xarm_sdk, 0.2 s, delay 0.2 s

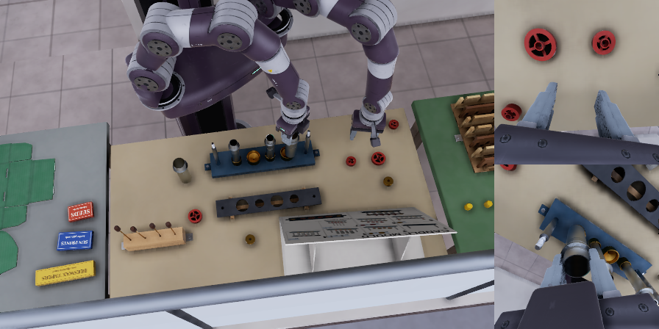R 326 60 973, 0 -1 -100, 25 -97 1, 36. L 426 278 855, -1 0 -100, -70 -71 0, 54. Base. Camera 778 -363 2162, -35 20 -91, 60 80 -5
right.set_servo_cartesian([326.3, 59.8, 972.9, 179.7, 0.2, 14.4])
right.set_gripper_position(323)
left.set_servo_cartesian([426.2, 278.4, 855.3, 179.8, 0.2, -44.7])
left.set_gripper_position(491)
base.move(0.0, 0.0, 0.0)

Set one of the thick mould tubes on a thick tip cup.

right.set_servo_cartesian([313.7, 57.3, 960.7, 179.7, 0.2, 14.4])
right.set_gripper_position(233)
left.set_servo_cartesian([426.2, 278.6, 855.2, 179.8, 0.2, -44.7])
base.move(0.2, 0.1, 0.0)
